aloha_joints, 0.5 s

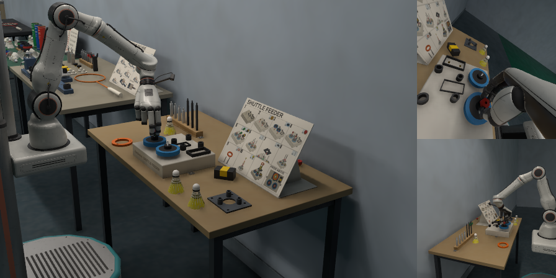R joints 3 11 118 -60 83 106, 475 -149 131, 0 0 -100, -41 -91 0, 21, tips 21 46 176, 33 88 177, 9 89 177, -14 57 86, -30 57 77. Torso joints 444. Base. Camera -449 -2086 875, 49 80 -35, 85 -53 0
[0.044, 0.199, 2.061, -1.053, 1.454, 1.854, 0.16, 0.021, 0.046, 0.176, 0.033, 0.088, 0.177, 0.009, 0.089, 0.177, -0.014, 0.057, 0.086, -0.030, 0.057, 0.077, 0.444, 0.000, 0.000, 0.000]

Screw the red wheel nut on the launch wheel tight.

[0.144, 0.395, 1.787, -0.912, 1.844, 2.088, 0.05, 0.023, 0.062, 0.171, 0.032, 0.080, 0.175, 0.009, 0.081, 0.174, -0.015, 0.060, 0.080, -0.030, 0.059, 0.072, 0.444, 0.000, 0.000, 0.000]
